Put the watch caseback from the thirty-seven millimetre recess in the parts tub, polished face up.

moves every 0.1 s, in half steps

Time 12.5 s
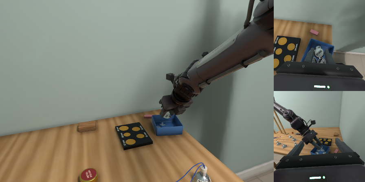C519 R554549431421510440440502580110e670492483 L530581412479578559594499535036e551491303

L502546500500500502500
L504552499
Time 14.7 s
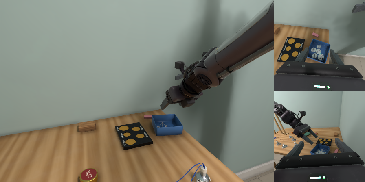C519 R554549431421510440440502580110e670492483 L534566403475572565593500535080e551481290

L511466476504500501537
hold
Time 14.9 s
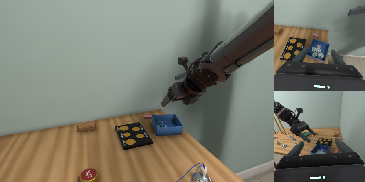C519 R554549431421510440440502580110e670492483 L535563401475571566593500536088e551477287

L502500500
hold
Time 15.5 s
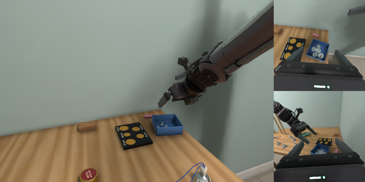C519 R554549431421510440440502580110e670492483 L535563401475571566593500536110e551477287

hold
L502500498
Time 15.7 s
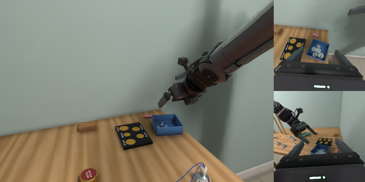C519 R554549431421510440440502580110e670492483 L534563401475571566593500536110e551477287

hold
hold
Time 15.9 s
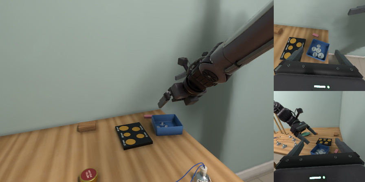C519 R554549431421510440440502580110e670492483 L534563400475571566593500536110e551477287

L502500500
hold
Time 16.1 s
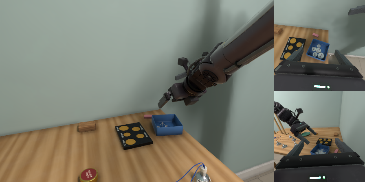C519 R554549431421510440440502580110e670492483 L534563400475571566593500536110e551477287

done
